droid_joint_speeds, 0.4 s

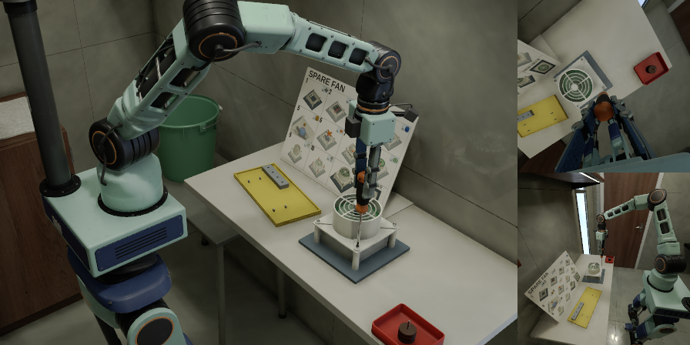R joints 76 38 57 96 -35 66 -169, 439 -291 256, 0 0 -100, -34 -94 0, 33. Torso joints 445. Base. Camera -381 -992 955, 51 67 -54, 80 -61 0

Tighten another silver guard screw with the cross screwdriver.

[-0.24, -0.17, -0.40, 0.02, 0.28, -0.14, 1.67, 1.00, 0.000, 0.000, 0.000, 0.000]
